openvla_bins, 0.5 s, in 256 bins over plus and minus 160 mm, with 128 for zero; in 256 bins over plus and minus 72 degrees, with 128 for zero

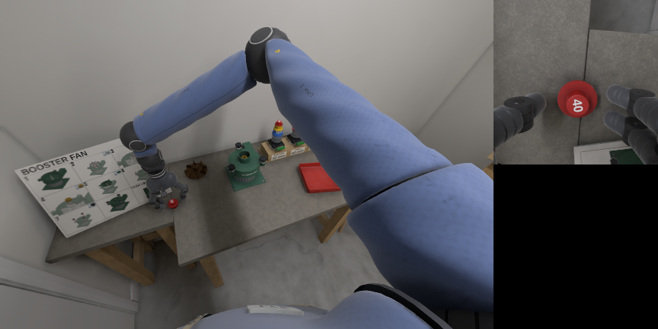R -329 157 810, -1 69 72, -93 25 -25, 63, tips 0 -44 177, 15 42 178, -15 42 178. Base. Camera 1536, 0 -69 -73

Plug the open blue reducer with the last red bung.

129 135 136 128 129 129 83 128 134 127 128 122 127 128 123 127 128 128 128
